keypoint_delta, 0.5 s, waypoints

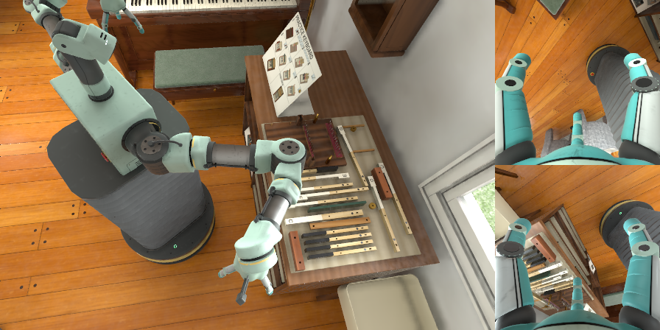R 49 842 115, 0 100 0, -67 0 74, 142, tips 0 -82 147, 71 41 147, -71 41 147. L -489 782 1060, 0 100 0, 99 0 -13, 142, tips 0 82 147, 71 -41 147, -71 -41 147. Base. Camera 1082, 4 88 47, 100 -5 0

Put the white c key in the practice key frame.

R502501499499500501499500501 L502499499499501500499501500 B477352658
